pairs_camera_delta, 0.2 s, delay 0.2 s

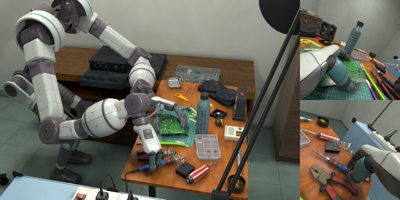R 11 255 1308, 3 85 53, 29 50 -81, 12, tips 22 40 153, 31 73 155, 6 73 154. L 92 122 1507, 11 90 -42, -99 14 3, 95, tips 23 -3 154, 31 -116 155, 6 -120 154. Camera 937, -2 -84 -54

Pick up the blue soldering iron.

R: position x=-11 y=-31 z=-11 rotation rx=-2.7 ry=+1.2 rz=-1.8 grip=-12 thumb thumb_x=+4 thumb_y=+35 thumb_z=-14 index index_x=-2 index_y=-22 index_z=-9 middle middle_x=+0 middle_y=-12 middle_z=-5 | L: position x=+0 y=-31 z=-18 rotation rx=+0.7 ry=-0.1 rz=+0.1 grip=-15 thumb thumb_x=-1 thumb_y=-27 thumb_z=+0 index index_x=-2 index_y=+19 index_z=+1 middle middle_x=+1 middle_y=+17 middle_z=+0
